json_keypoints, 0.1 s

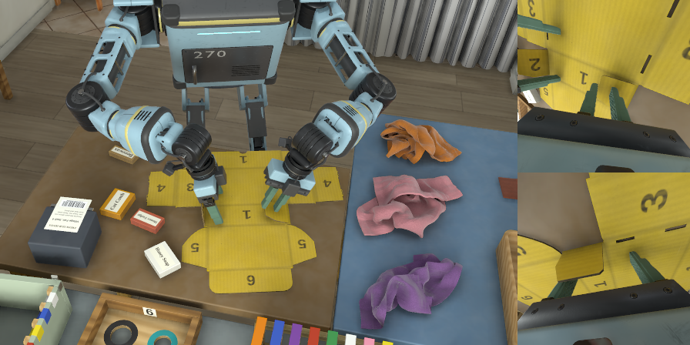R 575 -64 17, 2 25 -97, -100 7 0, 90. L 601 66 31, 3 -42 -91, 5 91 -41, 23. Camera 1501 -100 1033, -71 10 -70, 12 99 2
{"right": {"points": [573.1, -94.6, 133.0, 629.9, -68.1, 16.9, 520.5, -60.5, 16.9]}, "left": {"points": [597.7, 115.9, 139.9, 601.7, 85.5, 21.9, 599.7, 46.6, 39.7]}}

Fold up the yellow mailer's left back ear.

{"right": {"points": [572.7, -93.0, 126.9, 629.0, -66.1, 10.6, 519.5, -58.4, 11.2]}, "left": {"points": [598.0, 117.9, 129.4, 602.1, 84.0, 12.4, 600.2, 45.7, 31.3]}}
